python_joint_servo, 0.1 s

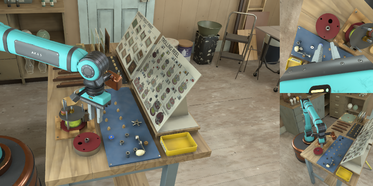R joints 54 9 87 0 84 -77, 464 -559 122, -1 0 -100, -39 92 1, 26. Camera 113 -1252 742, 53 65 -54, 80 -60 6
arm.servo_j([0.946, 0.156, 1.522, -0.001, 1.467, -1.344])
arm.gripper.move(0.026)

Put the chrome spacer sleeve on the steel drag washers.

arm.servo_j([0.967, 0.265, 1.428, 0.000, 1.447, -1.410])
